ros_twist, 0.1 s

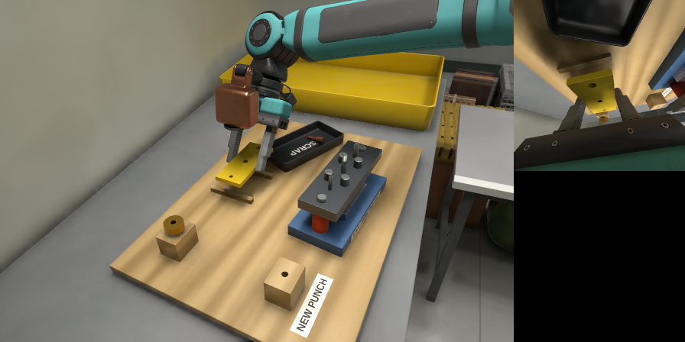R 856 94 77, -3 57 -82, -100 -6 0, 52. Camera 511 548 480, 46 -65 -60, -84 -54 -6

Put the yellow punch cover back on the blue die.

twist: {linear: {x: -0.191, y: -0.026, z: 0.132}, angular: {x: -0.01, y: -0.04, z: -0.05}}
gripper: {position: 0.046}
